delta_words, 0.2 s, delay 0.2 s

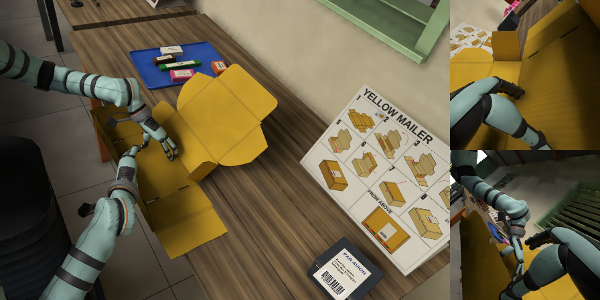R -154 672 579, 2 76 65, 3 -66 75, 80, tips 11 -4 105, 18 88 104, 4 90 105. L -113 765 733, 5 100 -2, -91 5 40, 81, tips 13 14 100, 18 -89 104, 4 -91 104. Base. Camera 776, 8 70 71, 99 -12 0

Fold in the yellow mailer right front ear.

R left 5 down 18 near 72 tipaway 10 cw 1 open 1t501494498i500501500m500500500 L left 2 down 8 near 1 tipleft 1t499500500i500500500m503504502 B500500500
